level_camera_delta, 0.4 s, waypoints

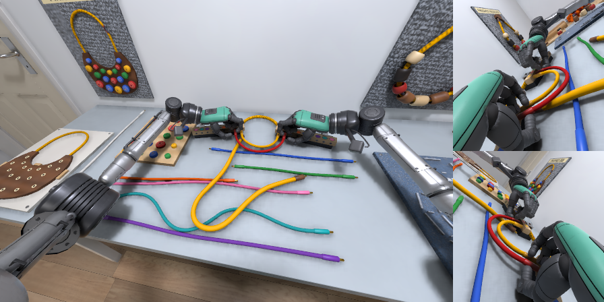R 174 357 427, -50 83 26, -76 -56 33, 6, tips 17 31 107, 18 63 108, 7 43 74, -10 41 66, -21 39 60. L 15 358 456, 57 82 2, -82 57 -2, 7, tips 17 -32 106, 18 -63 108, 6 -44 74, -10 -40 66, -21 -39 59. Base. Head 10 27. Camera 380, -4 69 72, 100 5 0

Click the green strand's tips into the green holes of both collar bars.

R512470466496509498501t500500501i500500500m500500500r500499500l500500500 L490471471496489504501i500501500m500500500r500500499l500500500 E500500
